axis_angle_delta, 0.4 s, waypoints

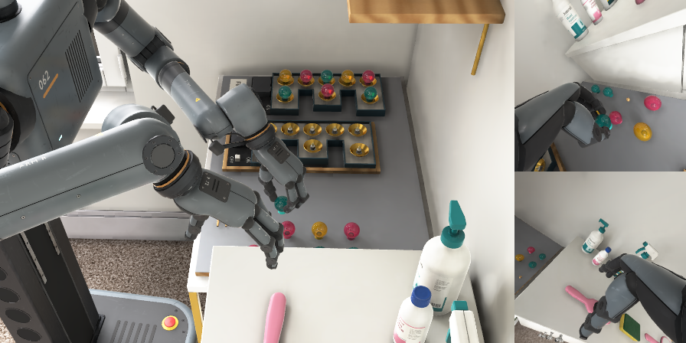R 450 -241 1161, -1 -1 -100, 100 1 -1, 96, tips 17 -13 122, 29 106 123, 6 107 125, -18 107 121. L 477 81 883, 1 0 -100, -89 46 -1, 23, tips 16 -28 123, 25 -67 124, 6 -67 124, -13 -41 58. Camera 586 -766 1850, -13 68 -72, 99 15 -3

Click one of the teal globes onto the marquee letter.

right position: 0.0 0.0 0.0; rotation: -0.61 -0.61 0.50 0.1; thumb: 0.0 0.0 0.0; index: 0.0 0.0 0.0; middle: 0.0 0.0 0.0; ring: 0.0 0.0 0.0
left position: -2.2 9.5 -0.1; rotation: 0.00 0.20 -0.98 2.9; gripper: 0.8; thumb: 0.3 -2.1 -0.7; index: -0.1 1.1 -0.3; middle: 0.0 1.1 -0.4; ring: 0.0 0.0 0.0
